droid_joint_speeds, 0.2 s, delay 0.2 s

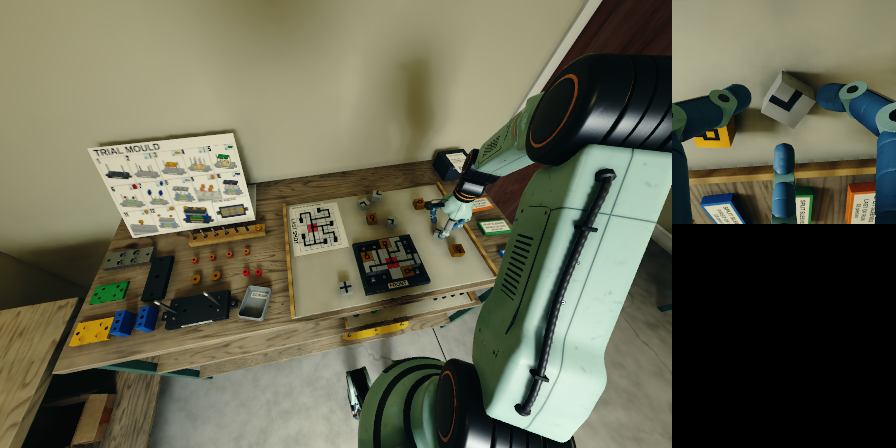R joints 29 31 105 6 39 3, 419 -235 62, -1 1 -100, 82 -58 -1, 55, tips 0 -35 146, 31 17 147, -31 18 147. Torso joints 290. Base. Camera 44 196 682, 58 -11 -80, -18 -98 0

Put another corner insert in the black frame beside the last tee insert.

[-0.02, 0.01, -0.01, -0.06, 0.00, 0.08, 0.62, 0.000, 0.000, 0.000, 0.000, 0.000, 0.000, 0.000, 0.000, 0.000, 0.000, 0.000, 0.000, 0.00]
